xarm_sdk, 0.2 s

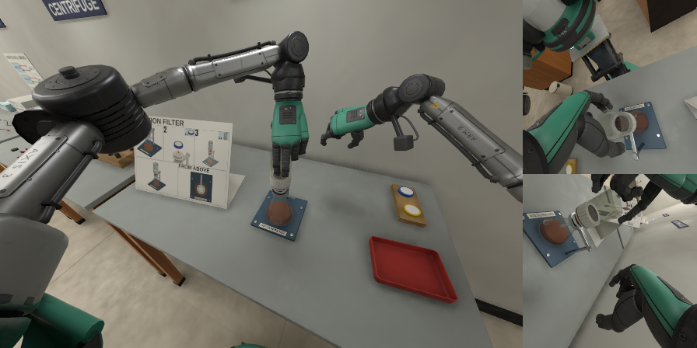R 656 -52 221, 50 1 -86, -2 100 0, 40, tips 15 9 124, 15 84 125, 6 44 75, -10 40 66, -21 39 59. L 510 91 244, 25 3 -97, 95 21 25, 68, tips 15 -5 125, 23 -88 125, 6 -88 126, -10 -40 66, -22 -39 60. Base. Camera 152 25 501, 73 24 -64, 28 -96 -4
right.set_servo_cartesian([655.9, -52.3, 221.0, -179.9, 30.3, -178.9])
right.set_gripper_position(351)
right.move_thumb(15.2, 9.2, 124.0)
right.move_index(14.8, 83.9, 125.3)
right.move_middle(6.0, 43.6, 74.7)
right.move_ring(-9.9, 40.1, 66.3)
right.move_little(-21.0, 39.5, 59.5)
left.set_servo_cartesian([510.2, 91.1, 244.4, 165.5, 1.6, 102.0])
left.set_gripper_position(603)
left.move_thumb(15.1, -5.1, 124.8)
left.move_index(23.4, -88.0, 125.3)
left.move_middle(5.9, -88.4, 125.7)
left.move_ring(-9.9, -40.3, 65.9)
left.move_little(-21.6, -38.7, 59.5)
base.move(0.0, 0.0, 0.0)

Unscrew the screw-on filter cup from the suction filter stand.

right.set_servo_cartesian([656.2, -52.1, 221.1, -179.9, 30.2, -178.9])
right.move_index(14.8, 84.1, 125.3)
right.move_middle(6.0, 42.8, 74.0)
right.move_ring(-10.8, 40.2, 65.7)
right.move_little(-20.6, 39.5, 59.5)
left.set_servo_cartesian([511.2, 91.2, 244.6, 165.2, 1.3, 98.7])
left.set_gripper_position(477)
left.move_thumb(15.1, -13.1, 123.8)
left.move_index(23.4, -77.3, 125.3)
left.move_middle(6.0, -78.2, 124.8)
left.move_ring(-10.0, -40.3, 65.4)
left.move_little(-21.2, -38.8, 59.0)
base.move(0.1, 0.1, 0.0)
